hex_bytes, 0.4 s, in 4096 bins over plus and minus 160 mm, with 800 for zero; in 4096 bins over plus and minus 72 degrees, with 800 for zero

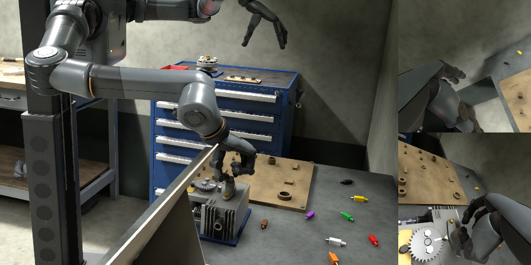R 94 414 905, 3 100 4, 87 -5 49, 7, tips 17 30 107, 25 63 109, 6 44 75, -13 40 66. L 212 160 1391, 0 100 0, -100 0 9, 96, tips 17 13 122, 29 -106 123, 6 -107 125, -18 -107 121. Base. Camera 522, 1 32 95, 100 -4 0

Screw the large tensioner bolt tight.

7EB7E58238057ED984EFD8008008008017F3800800800800800800800800800800800800800000800800800800800800800800800800800800800800800
